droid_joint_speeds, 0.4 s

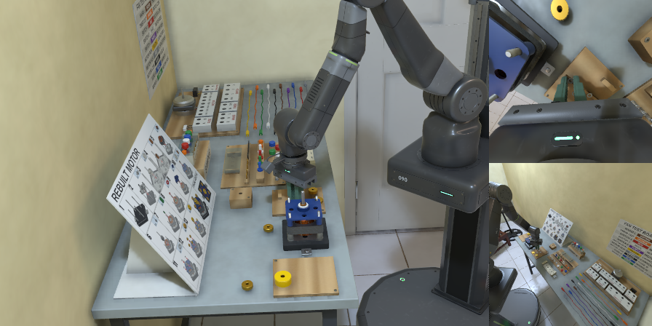R joints 22 47 100 0 33 -21, 443 -223 28, 0 0 -100, -2 -100 0, 11. Torso joints 492. Base. Camera 1355 616 826, -58 -66 -47, -71 70 -9

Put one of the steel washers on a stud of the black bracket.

[-0.01, -0.09, 0.00, 0.00, 0.09, 0.01, 0.93, 0.000, 0.000, 0.000, 0.000]
